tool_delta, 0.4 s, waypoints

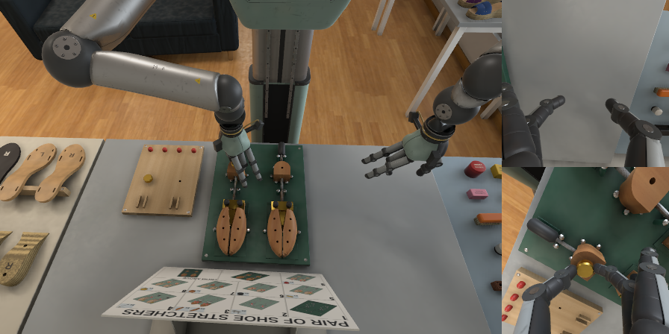R -63 712 509, 0 100 0, 59 0 -81, 22, tips 0 -21 144, 23 88 141, 0 19 146, -23 79 145. L 390 638 420, 0 100 0, 100 0 -3, 62, tips 0 41 145, 23 -102 129, 0 -39 146, -23 -102 129. Base. Camera 775, -2 82 57, 100 2 0

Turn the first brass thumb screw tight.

R500500500500500523485t500511496i500502499m500482493r500501500 L500500500500500500501t500500500i500500500m500500500r500500500 B500500500
